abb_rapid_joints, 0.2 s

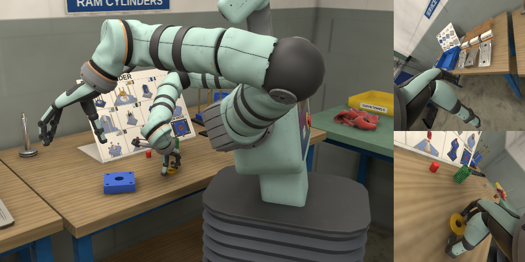R joints 94 30 -96 110 -134 130 -27, 358 -100 -1, -1 0 -100, -18 -98 1, 32, tips 13 9 91, 13 70 92, 5 37 62. L joints 74 147 -50 132 129 -70 57, 328 437 308, 0 0 -100, -94 -35 0, 81, tips 13 10 103, 18 -89 104, 3 -90 105. Torso joints 202. Base. Camera -110 1047 576, 30 -90 -33, -95 -32 1
T_ROB_R: MoveAbsJ [94.1,30.2,-95.9,110.0,-134.5,129.9,-26.5], vmax, fine, tool0;
T_ROB_R: g_MoveTo 31.8;
T_ROB_R: Set_thumb [12.9,8.9,91.4];
T_ROB_R: Set_index [12.8,69.8,91.9];
T_ROB_R: Set_middle [5.2,36.8,62.2];
T_ROB_L: MoveAbsJ [73.9,147.2,-49.8,131.6,129.1,-69.5,57.2], vmax, fine, tool0;
T_ROB_L: g_MoveTo 80.6;
T_ROB_L: Set_thumb [12.7,10.3,103.3];
T_ROB_L: Set_index [17.8,-89.0,104.3];
T_ROB_L: Set_middle [3.4,-89.5,105.2];
Set_torso [202.2];
Set_base [0.0,0.0,0.0];

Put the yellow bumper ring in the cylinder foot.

T_ROB_R: MoveAbsJ [93.8,30.2,-96.1,109.8,-134.6,129.6,-26.5], vmax, fine, tool0;
T_ROB_R: g_MoveTo 32.0;
T_ROB_R: Set_thumb [12.9,8.6,91.5];
T_ROB_R: Set_index [12.7,70.2,91.6];
T_ROB_R: Set_middle [5.2,36.8,62.4];
T_ROB_L: MoveAbsJ [73.7,147.0,-49.6,131.5,129.0,-69.5,57.3], vmax, fine, tool0;
